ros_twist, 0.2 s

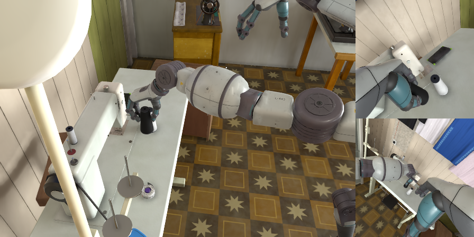R 580 -304 1213, 0 0 -100, 100 0 0, 119, tips 21 -14 152, 30 130 154, 6 130 155. L 992 -261 903, -1 0 -100, -95 31 1, 32, tips 22 -31 153, 30 -82 154, 5 -84 154. Camera 915 603 1661, -4 -74 -67, -100 5 0

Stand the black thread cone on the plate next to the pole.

right_twist: {linear: {x: 0.000, y: -0.001, z: 0.000}, angular: {x: 0.00, y: 0.00, z: 0.00}}
right_gripper: {position: 0.119}
right_thumb: {thumb_x: 0.000, thumb_y: 0.000, thumb_z: 0.000}
right_index: {index_x: 0.000, index_y: 0.000, index_z: 0.000}
right_middle: {middle_x: 0.000, middle_y: 0.000, middle_z: 0.000}
left_twist: {linear: {x: 0.000, y: 0.000, z: 0.006}, angular: {x: 0.00, y: 0.00, z: 0.00}}
left_gripper: {position: 0.017}
left_thumb: {thumb_x: 0.000, thumb_y: 0.000, thumb_z: 0.000}
left_index: {index_x: 0.000, index_y: 0.000, index_z: 0.000}
left_middle: {middle_x: 0.000, middle_y: 0.000, middle_z: 0.000}
